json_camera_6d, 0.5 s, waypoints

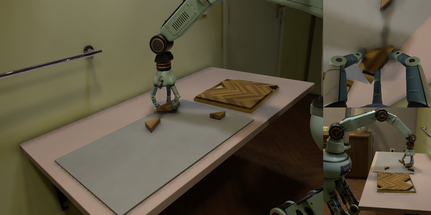R 22 -16 1120, 9 91 40, -73 -22 65, 56, tips 0 -39 147, 29 19 147, -29 18 146. Base. Camera 478, -9 -91 -40
{"arm": {"position": [0.022, -0.016, 1.120], "rotation": [-0.680, 0.350, -0.644, -0.728, -0.218, 0.650], "gripper": 0.056, "thumb": [0.000, -0.039, 0.147], "index": [0.029, 0.019, 0.147], "middle": [-0.029, 0.018, 0.146]}, "base": [0.000, 0.000, 0.000]}

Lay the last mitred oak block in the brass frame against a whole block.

{"arm": {"position": [0.051, -0.054, 1.132], "rotation": [-0.853, 0.278, -0.441, -0.513, -0.300, 0.804], "gripper": 0.041, "thumb": [0.000, -0.030, 0.145], "index": [0.022, 0.012, 0.144], "middle": [-0.022, 0.012, 0.144]}, "base": [0.000, 0.000, 0.000]}
